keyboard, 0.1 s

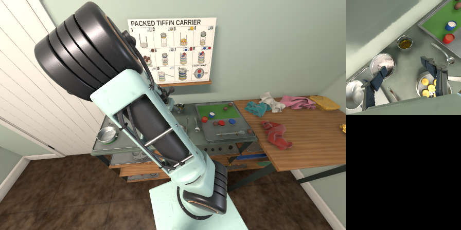R -17 552 553, 20 83 52, 93 1 -37, 110. Base. Head -20 48. Camera 688, 0 74 67, 100 0 0

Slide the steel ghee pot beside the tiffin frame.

> d13 f4 w18 e2 x7
